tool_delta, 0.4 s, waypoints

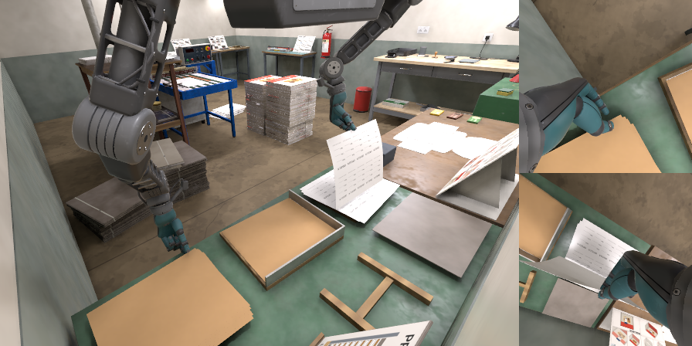R 314 363 892, 53 49 -70, -21 87 45, 0, tips 15 39 126, 16 53 126, 7 44 67, -10 42 59. L -252 609 574, 55 57 -61, 43 -82 -37, 7, tips 15 -31 124, 16 -62 126, 6 -44 74, -10 -40 66. Base. Camera 1465, -2 51 86, 100 4 0

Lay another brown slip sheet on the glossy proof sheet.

R577451503501500500500t501513496i502490497m500500500r500500501 L501500500500499501501t500500500i500500500m500500500r500500500 B500500500
